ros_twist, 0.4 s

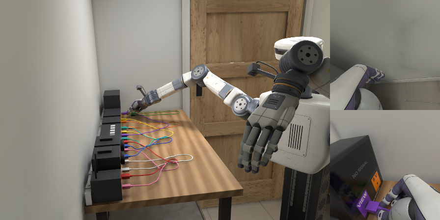R 228 -971 38, 64 -39 -66, -52 -85 1, 0, tips 15 35 125, 16 55 126, 6 44 74, -10 40 66, -21 39 60. L 600 171 278, 0 0 -100, -100 0 0, 96, tips 15 12 123, 21 -106 124, 4 -106 125, -13 -107 122, -28 -104 102. Base. Camera 1104 464 551, -61 -74 -29, -77 64 -2

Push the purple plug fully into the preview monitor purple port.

right_twist: {linear: {x: 0.004, y: 0.000, z: 0.000}, angular: {x: -0.01, y: -0.01, z: 0.01}}
right_gripper: {position: 0.000}
right_thumb: {thumb_x: 0.003, thumb_y: 0.045, thumb_z: -0.019}
right_index: {index_x: 0.006, index_y: -0.043, index_z: -0.022}
right_middle: {middle_x: 0.000, middle_y: 0.001, middle_z: -0.008}
right_ring: {ring_x: 0.000, ring_y: 0.000, ring_z: -0.007}
right_little: {little_x: 0.001, little_y: 0.000, little_z: -0.008}
left_twist: {linear: {x: 0.000, y: 0.000, z: 0.000}, angular: {x: 0.00, y: 0.00, z: 0.00}}
left_gripper: {position: 0.096}
left_thumb: {thumb_x: 0.000, thumb_y: 0.000, thumb_z: 0.000}
left_index: {index_x: 0.000, index_y: 0.000, index_z: 0.000}
left_middle: {middle_x: 0.000, middle_y: 0.000, middle_z: 0.000}
left_ring: {ring_x: 0.000, ring_y: 0.000, ring_z: 0.000}
left_little: {little_x: 0.000, little_y: 0.000, little_z: 0.000}
cmd_vel: {linear: {x: 0.000, y: 0.000}, angular: {z: 0.000}}
